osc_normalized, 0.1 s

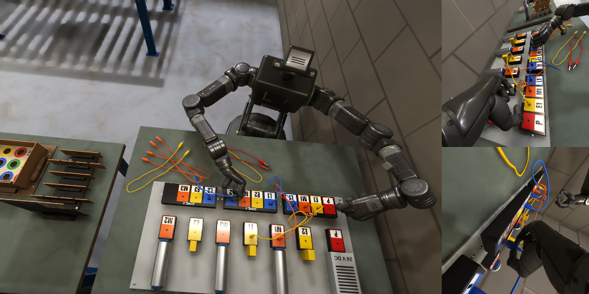R 767 -63 889, 93 15 -35, -20 97 -11, 3, tips 20 34 107, 19 58 108, 7 45 63, -10 44 56, -22 42 51. L 659 322 984, -19 -19 -96, -71 71 0, 12, tips 17 -27 107, 18 -66 108, 7 -44 74, -10 -40 66, -21 -39 59. Base. Camera 1004 -104 1742, -47 -9 -88, -32 94 8

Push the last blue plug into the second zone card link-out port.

[0.000, 0.000, 0.000, 0.000, 0.000, 0.000, 1.00, 0.000, 0.000, 0.000, 0.000, 0.000, 0.000, 0.000, 0.000, 0.000, 0.000, 0.000, 0.000, 0.000, 0.000, 0.000, 0.000, 0.000, 0.000, 0.000, 0.000, 0.000, 0.74, 0.000, 0.000, 0.000, 0.000, 0.000, 0.000, 0.000, 0.000, 0.000, 0.000, 0.000, 0.000, 0.000, 0.000, 0.000, 0.000, 0.000, 0.000]
